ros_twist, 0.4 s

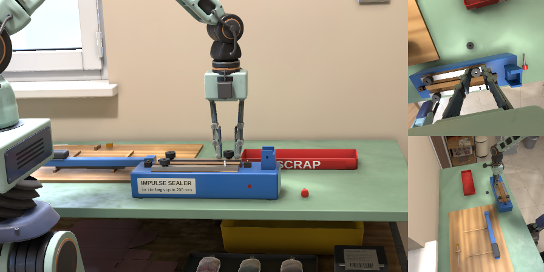R 415 -401 101, 0 1 -100, 4 -100 -1, 30. Base. Camera -1110 -613 504, 96 17 -23, 16 -99 -5

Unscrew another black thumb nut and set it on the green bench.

twist: {linear: {x: 0.002, y: 0.000, z: 0.001}, angular: {x: 0.01, y: 0.00, z: -1.19}}
gripper: {position: 0.016}
cmd_vel: {linear: {x: 0.000, y: 0.000}, angular: {z: 0.000}}
